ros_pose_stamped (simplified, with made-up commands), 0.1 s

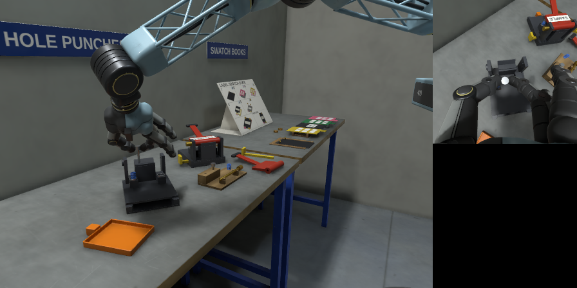R 930 241 155, 27 -61 -75, -90 -44 3, 10, tips 0 -18 176, 30 100 174, 0 16 178, -30 95 176. Base. Camera 488 941 378, 28 -92 -26, -96 -29 -1
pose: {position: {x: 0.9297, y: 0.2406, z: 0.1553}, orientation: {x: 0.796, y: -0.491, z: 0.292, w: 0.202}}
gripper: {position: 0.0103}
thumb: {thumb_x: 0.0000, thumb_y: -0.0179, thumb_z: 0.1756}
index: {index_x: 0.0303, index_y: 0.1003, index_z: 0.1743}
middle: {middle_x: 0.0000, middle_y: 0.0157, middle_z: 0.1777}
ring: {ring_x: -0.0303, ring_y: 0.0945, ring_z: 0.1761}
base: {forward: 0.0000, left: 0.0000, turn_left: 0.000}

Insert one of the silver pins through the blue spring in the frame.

pose: {position: {x: 0.9420, y: 0.2510, z: 0.1402}, orientation: {x: 0.791, y: -0.494, z: 0.299, w: 0.202}}
gripper: {position: 0.0000}
thumb: {thumb_x: 0.0000, thumb_y: -0.0083, thumb_z: 0.1717}
index: {index_x: 0.0303, index_y: 0.0981, index_z: 0.1754}
middle: {middle_x: 0.0000, middle_y: 0.0008, middle_z: 0.1718}
ring: {ring_x: -0.0303, ring_y: 0.0941, ring_z: 0.1763}
